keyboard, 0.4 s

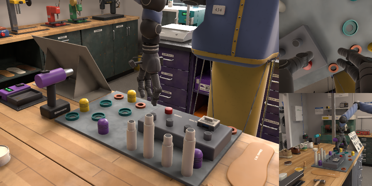R 42 431 977, 1 100 -1, -35 1 94, 61, tips 0 -42 177, 15 40 178, -15 41 178. Base. Camera 1428, 0 39 92, 100 0 0

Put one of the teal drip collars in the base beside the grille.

> a80 f22 w41 e14
